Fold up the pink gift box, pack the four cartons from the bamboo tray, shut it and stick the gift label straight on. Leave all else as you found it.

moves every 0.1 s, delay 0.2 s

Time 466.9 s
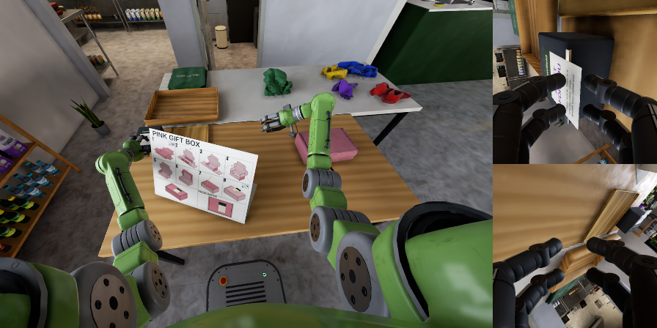C552 R524625405425562524436441451024t518480647i518520647m482520647r482480646e558608316 L374644397489550586506586450016t519516647i518484647m482483647r482516647e424621279

Lt500495500i500506500m500505500r500494500
Lt500495500i500506500m500505500r500494500
Lt500495500i500505500m500505500r500494500
Lt500499500i500501499m500505500
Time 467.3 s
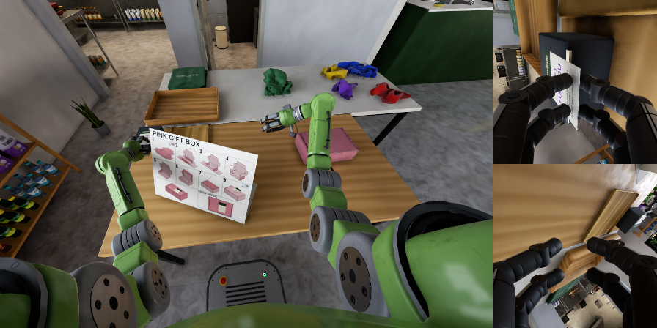C552 R524625405425562524436441451024t518480647i518520647m482520647r482480646e558608317 L374644397489550586506586450003t519509647i518491647m482489647r482510647e424621279

L500498499t500495498i500509496m500507497r500493497
L500494500501499500500t500487493i500522489m500518490r500482490
L500488499502499500500t500479488i500531481m500528482r500471481
L500483498502500500500t500478487i500532479m500530481r500470480
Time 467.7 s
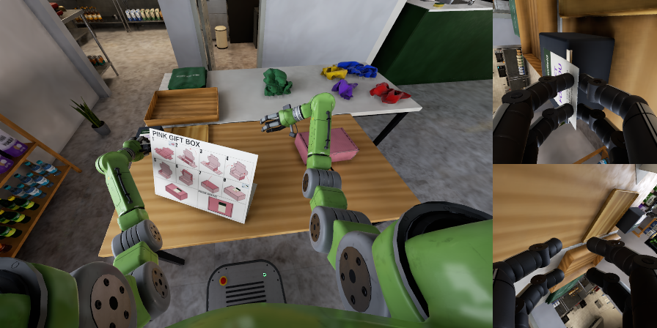C552 R524625405425562524436441451024t518480647i518520647m482520647r482480646e558608317 L374644397489550586506586450000t519508647i518492647m482492647r482507648e424621279

L500480497502500500500i500531480r500472482
L500475498504500501500t500480488
L501472499505500501500
L501470499505500501500
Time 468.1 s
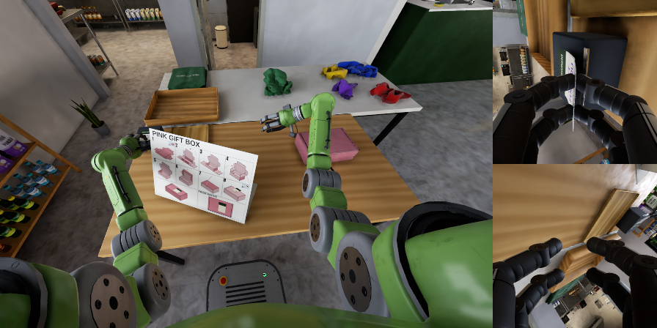C552 R524625405425562524436441451024t518480647i518520647m482520647r482480646e558608316 L374638397489548587506588453000t519505646i518495646m482494646r482504645e424620279

Re500498501 L500472499504500500500e498500502
L500483499503500500500
R500500498
hold
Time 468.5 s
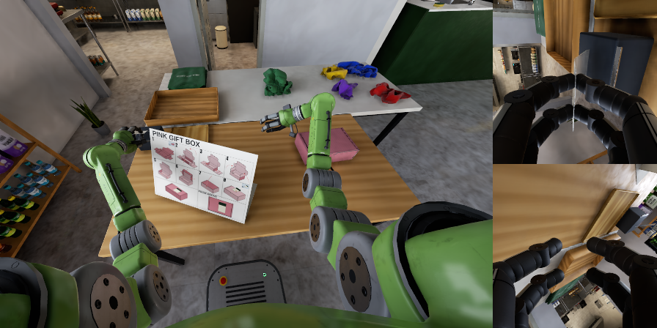C552 R524625405425562524436441451024t518480647i518520647m482520647r482480646e558608317 L374626397488542590506591459000t519505646i518495646m482494646r482504645e424620278

hold
R492501494491501497500t500503500i500497500m500497500r500502500 L503483501
R483504488482502493500t500502499i500496499m500496499r500503499 L506466504
R478505486479502491500t500509497i500486495m500486495r500513496 L507455507
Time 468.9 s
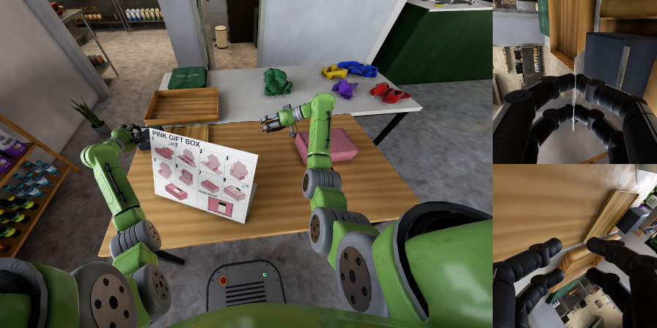C552 R524625405425562524436441451024t518480647i518520647m482520647r482480646e558608316 L374624397488541591506591460000t519505646i518495646m482494646r482504645e424620279

R478505486479502490500t500502500i500498500m500498500r500503500 L508451508
R480504487480502491500t500505498i500492497m500493497r500507498 L509447508501500500500
R484504489483502493500t500498502i500505503m500505503r500496503 L511448507501499500500
R491502493490501496500i500504502r500497502 L519451505
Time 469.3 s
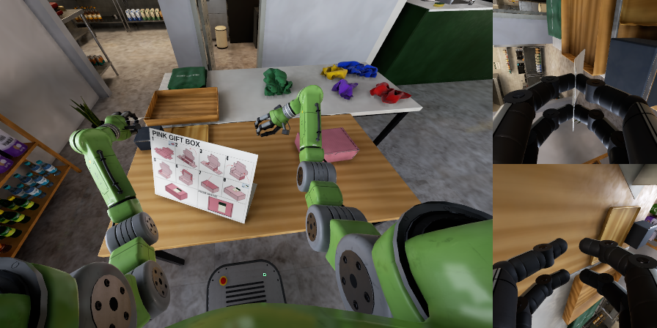C552 R516627399433574507427438471009t518486645i518511644m482511644r482488644e552602321 L377607400488541591505591460000t519505646i518495646m482494646r482504645e423614283

Ri500505502 L528456502
L539472497
L548486492501500500500
L552496489501499500500
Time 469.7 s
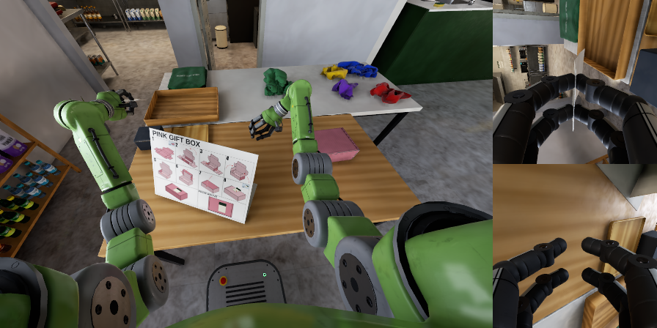C552 R512629396439579495423439483015t518484647i518515647m482515647r482485647e549596323 L385587402487540591506592461000t519505646i518495646m482494646r482504645e424605289

L553500489
L553501489
L552501489501500500500
L552502489
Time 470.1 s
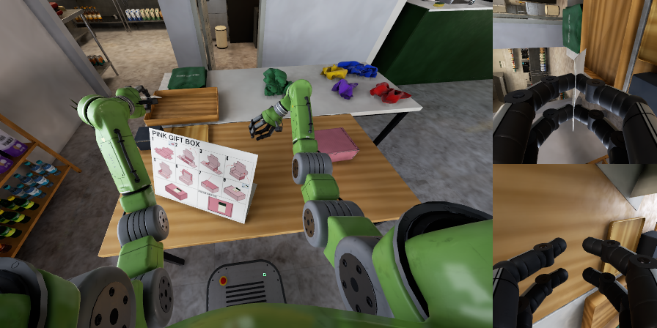C552 R511629396438579495423439483016t518484647i518516647m482516647r482484647e549596324 L406584398486539591506592461000t519505646i518495646m482494646r482504645e434609285

L553502488
L552501488
L551501489500500500500
L548501490
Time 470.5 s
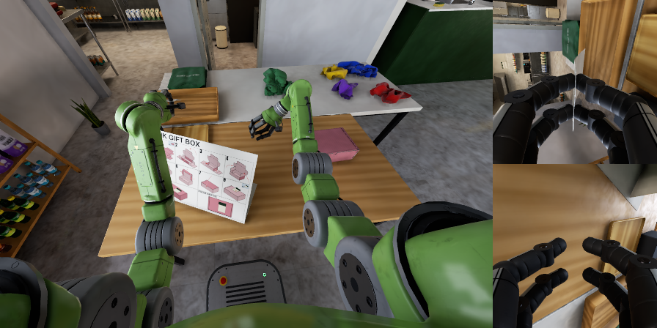C552 R511629396438579495423439483016t518484647i518516647m482516647r482484647e548596324 L428584393485538591506592462000t519505646i518495646m482494646r482504645e444613280

L542501490501500500500
Re500498501 L533501492e513505498
L524500494500500500500
L513500497
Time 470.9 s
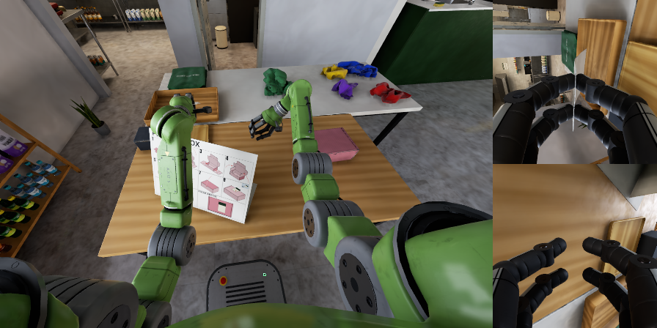C552 R511629396438579495423439483016t518484647i518516647m482516647r482484647e548596324 L449585389485538591506593463000t519505646i518495646m482494646r482504645e452615276

Lm500529480r500474483
hold
hold
hold
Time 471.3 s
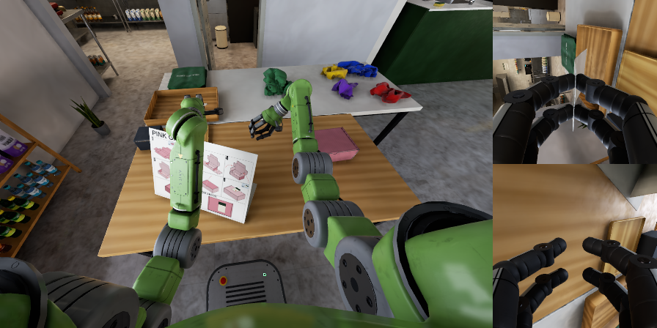C552 R511628396438579495423439483016t518484647i518516647m482516647r482484647e548596324 L455585388485538591506593463000t519505646i518495646m482494646r482504645e455615276

hold
L499500498
hold
hold
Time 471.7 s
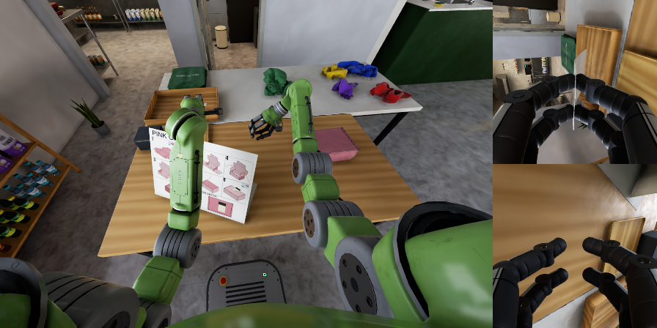C552 R511628396438579495423439483016t518484647i518516647m482516647r482484647e548596324 L455585388485538591506593463000t519505646i518495646m482494645r482504645e455615276

hold
B500498500
B500493500
B500486500
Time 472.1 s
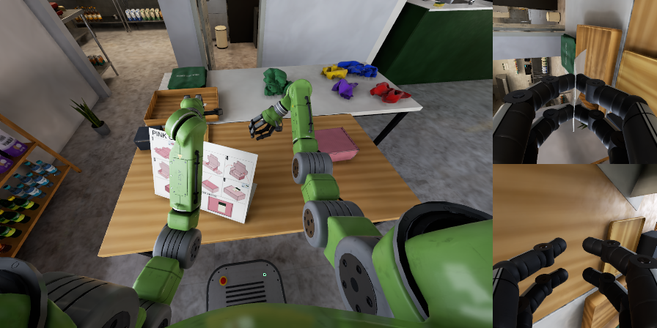C552 R511628396438579495423439483016t518484647i518516647m482516647r482484647e548596324 L455585388485538591506593463000t519505646i518495646m482494645r482504645e455615276

B500478500
B500470500
B501463500
B501457500
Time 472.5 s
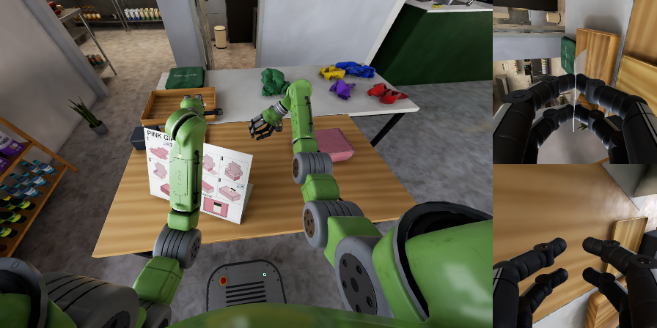C552 R512628396439579495423439483016t518484647i518516647m482516647r482484647e548596324 L456586388485538591507593463000t519505646i518495646m482494645r482504645e455615276

B501451500
B500446500
B500442499
B500439499
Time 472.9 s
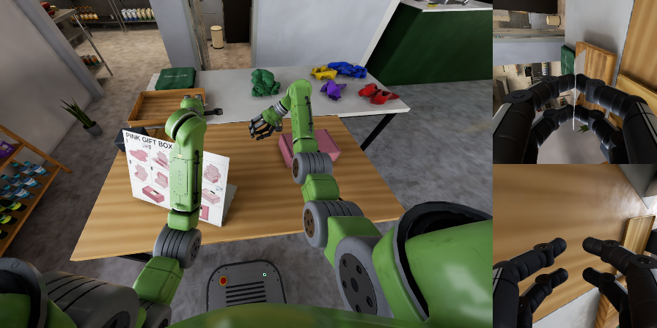C552 R512628396439579495423439483016t518484647i518516647m482516647r482484647e546596323 L455586388485538591506593463000t519505646i518495646m482494645r482504645e452615275

B501436500
B501434500
B501433500
B501434499
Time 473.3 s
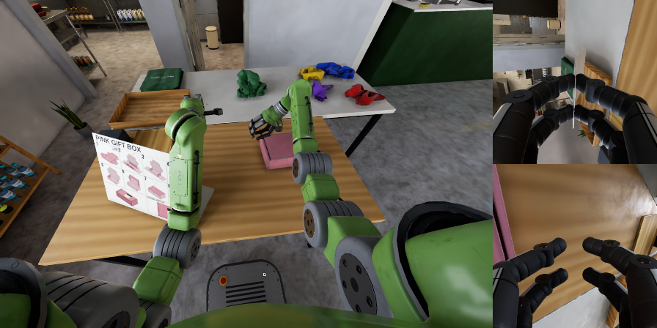C552 R511628396438579495423439483016t518484647i518516647m482516647r482484647e545596323 L455585388485538591506593463000t519505646i518495646m482494645r482504645e451615275

B501435499
B500436500
B500440500
B500444500
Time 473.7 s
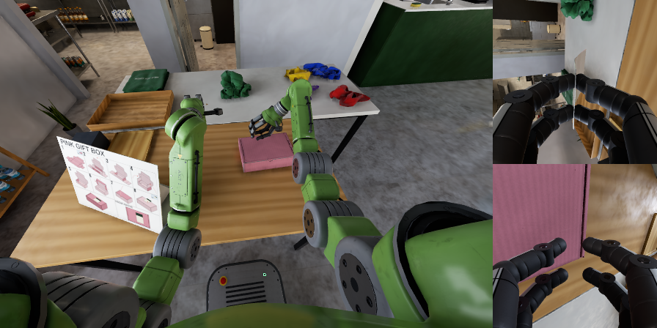C552 R511628396438579495423439483016t518484647i518516647m482516647r482484647e545596323 L455585388485538591506593463000t519505646i518495646m482494645r482504645e451615275

B501448500
B501453500
B501459500
B500465500
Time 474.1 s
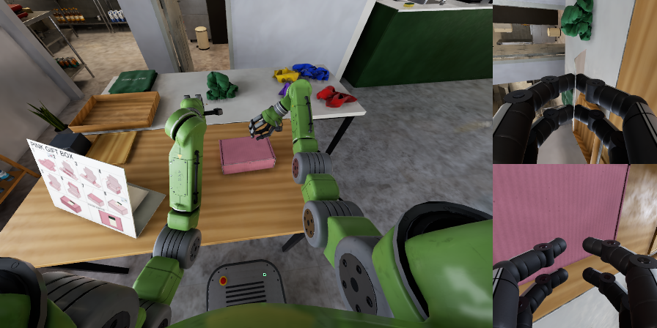C552 R511628396438579495423439483016t518484647i518516647m482516647r482484647e545596323 L455585388485538591506593463000t519505646i518495646m482494645r482504645e452615275

B500472500
B500480499
B500487499
hold
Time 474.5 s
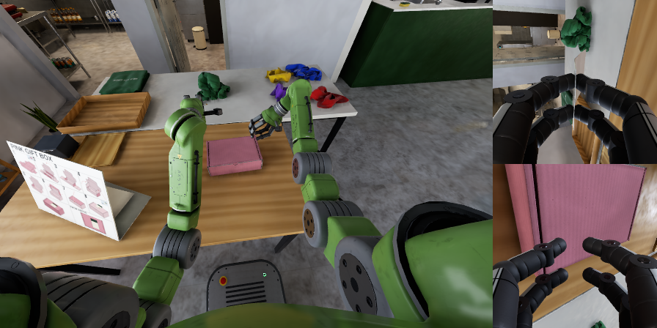C552 R511628396438578495423438483016t518484647i518516647m482516647r482484647e546596323 L455585387485538591506593463000t519505646i518495646m482494645r482504645e452615275

hold
hold
L507510495m500529481r500474484 B500499500
L518521491
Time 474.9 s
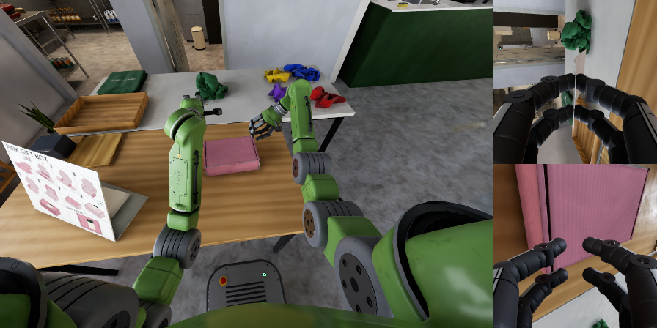C552 R511628396438579495423439483016t518484647i518516647m482516647r482484647e548596324 L455585388485538591506593463000t519505646i518495646m482494645r482504645e454615275

L526529487
L528533486
L527535486
L526536486
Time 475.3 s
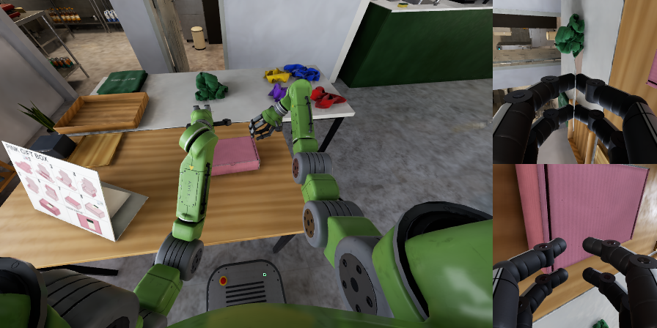C552 R511628396438579495423439483016t518484647i518516647m482516647r482484647e548596324 L463595384485538591506593463000t519505646i518495646m482494645r482504645e456619270

L527536486
L527535486
L524531487
L521527489
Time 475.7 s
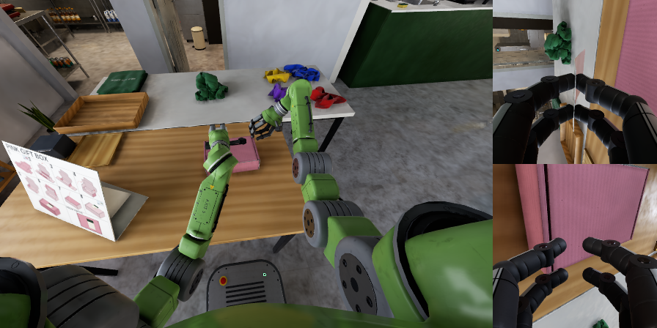C552 R512628396438579495423439483016t518484647i518516647m482516647r482484647e548596324 L475611378485538591506593463000t519505646i518495646m482494645r482504645e457625261

L516521491
L512516493
L506508496
hold
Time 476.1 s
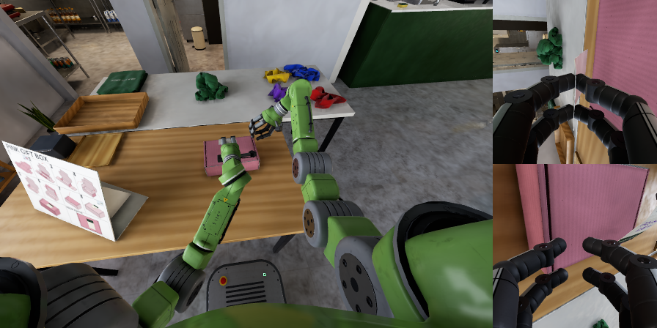C552 R511628396438579495423439483016t518484647i518516647m482516647r482484647e548596324 L483622374485538591506593463000t519505646i518495646m482494645r482504645e456629256

hold
hold
hold
Li500531479
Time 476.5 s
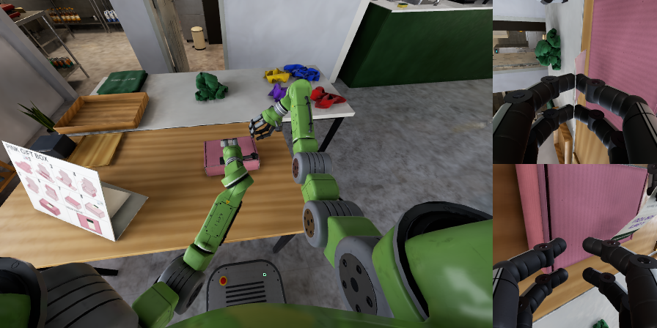C552 R511628396438579495423439483016t518484647i518516647m482516647r482484647e548596324 L484623374485538591506593463000t519505646i518495646m482494645r482504645e457629255

hold
hold
L498507502
L497514504
L498516505
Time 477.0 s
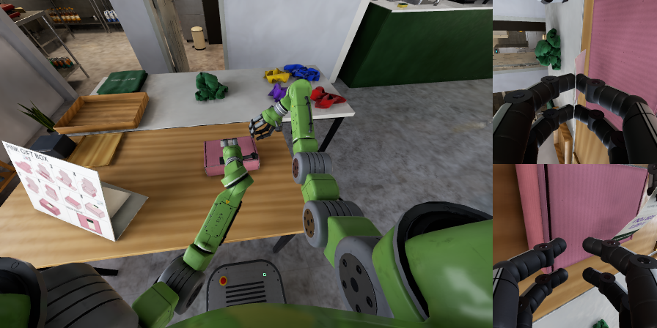C552 R511628396438579495423439483016t518484647i518516647m482516647r482484647e548596324 L484623374485538591506593463000t519505646i518495646m482494645r482504645e457629255

R497499499 L499516504
R483500498499500500500 L498515503
R467501498497500499500 L498513502499501500500
R455502498496500499500 L499511500494500499500
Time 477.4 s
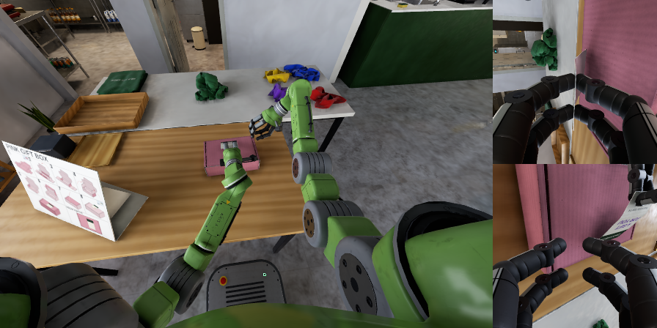C552 R511628397438579495423439483016t518484647i518516647m482516647r482484647e548596324 L483630376485538591506593463000t519505646i518495646m482494645r482504645e456630255

R448503497497501499500 L499508499489500497500
R447509494497501499500 L499505498486500497500
R452513492 L500503498486500498500
R467516493 L501501498491500498500
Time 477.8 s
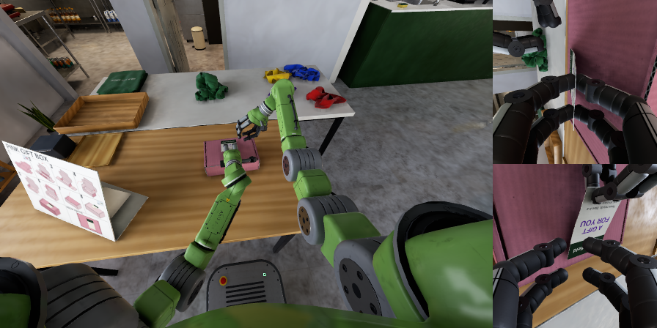C552 R494630396439579491422439486016t518484647i518516647m482516647r482484647e539593326 L483635376486545588508589455000t519505646i518495646m482494645r482504645e457630257

R482516495
R493515497
R498512498
R501513498 L500498499
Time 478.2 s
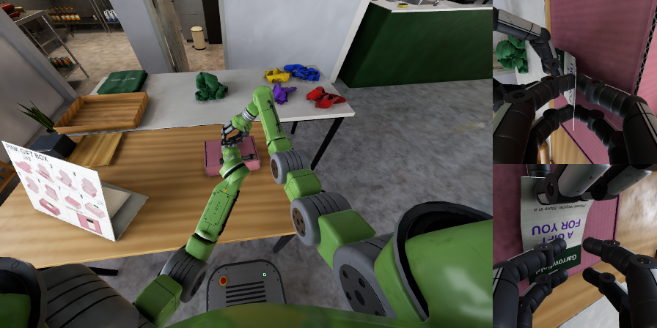C552 R479637394440579490422439487016t518484647i518516647m482516647r482484647e532595325 L483636376487557581510582444000t519505646i518495646m482494645r482504645e458627260

R501513498t500495502
R500512497t500492503
R499511497499500500500t500489504r500495502
Rt500487505r500493502
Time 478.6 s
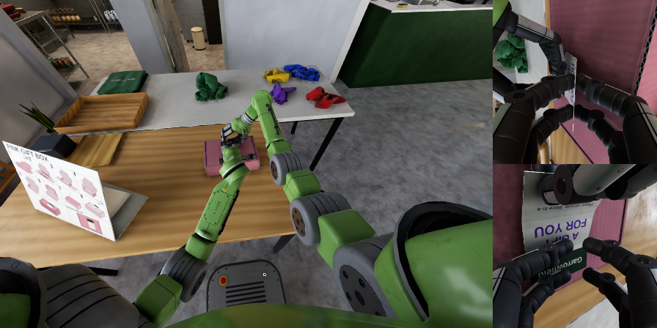C552 R478640395439579491422439487008t519492644i518516647m482516647r482488645e532596325 L483637376487557581510582444000t519505646i518495646m482494645r482504645e458627261

Rt499485505r500492502
Rt499484506r500491503 L499500500500500500500
Rt499482506r500490503
Rt500482506r500489503 Lr501474485
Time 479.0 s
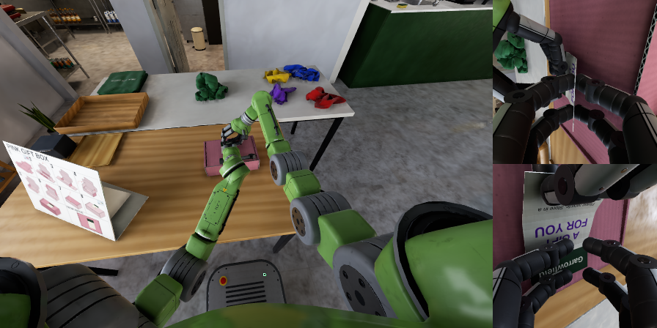C552 R478640395440579491422439487008t519492644i518516647m482516647r482489645e532596325 L483637377487557581510582443000t519505645i518495646m482494645r482504645e458627261

R500510497t500481506r500489503
Rt500480506r500488503 Lt499483491i500527483m500525485r500478488
R500512497t499479506 Lt500493497i500512495m500511495r500490496
R500513497t499478506r500487504 Lt500501500i500499500m500499500r500501500
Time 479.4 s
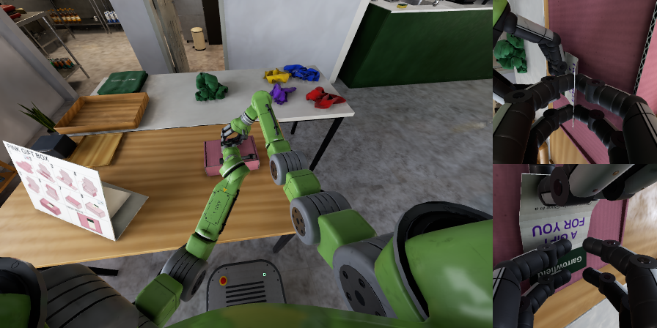C552 R478640395439579491422439487010t518490645i518516647m482516647r482488645e531596326 L483637377487558581510582443000t519505645i518495646m482494645r482504646e458627262

Rt499477506 Lt500502500i500498500m500498500r500502500
Rt499476505r500486504 Lt500503499i500497499m500497499r500503499
Rt499476505r500486504 Lt500502499i500497500m500497500
Rt499476505r500485504 Lt500503499i500494500m500495500r500503499
